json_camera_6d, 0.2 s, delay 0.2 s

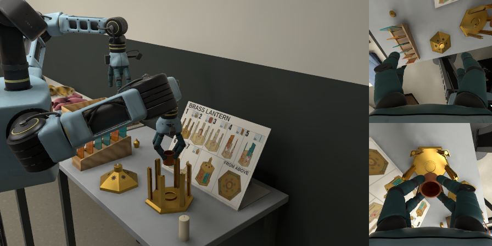R -52 103 1192, -1 94 35, -98 6 -17, 20, tips 19 -18 131, 19 19 131, -19 18 130, -19 -18 130. L -243 -134 1327, -1 94 35, 43 32 -84, 112, tips 19 66 131, 19 -66 131, -19 -66 131, -19 66 131. Base. Camera 704, 1 -94 -35
{"right": {"position": [-0.052, 0.103, 1.192], "rotation": [0.183, 0.348, -0.920, -0.983, 0.058, -0.174], "gripper": 0.020, "thumb": [0.019, -0.018, 0.131], "index": [0.019, 0.019, 0.131], "middle": [-0.019, 0.018, 0.130], "ring": [-0.019, -0.018, 0.130]}, "left": {"position": [-0.243, -0.134, 1.327], "rotation": [0.903, -0.145, 0.404, 0.429, 0.320, -0.845], "gripper": 0.112, "thumb": [0.019, 0.066, 0.131], "index": [0.019, -0.066, 0.131], "middle": [-0.019, -0.066, 0.131], "ring": [-0.019, 0.066, 0.131]}, "base": [0.000, 0.000, 0.000]}

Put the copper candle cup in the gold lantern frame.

{"right": {"position": [-0.051, 0.144, 1.210], "rotation": [0.183, 0.343, -0.921, -0.983, 0.063, -0.172], "gripper": 0.006, "thumb": [0.018, -0.006, 0.127], "index": [0.019, 0.000, 0.123], "middle": [-0.019, 0.001, 0.124], "ring": [-0.019, -0.001, 0.123]}, "left": {"position": [-0.243, -0.134, 1.328], "rotation": [0.903, -0.144, 0.404, 0.429, 0.320, -0.845], "gripper": 0.112, "thumb": [0.019, 0.066, 0.131], "index": [0.019, -0.066, 0.131], "middle": [-0.019, -0.066, 0.131], "ring": [-0.019, 0.066, 0.131]}, "base": [0.000, 0.000, 0.000]}
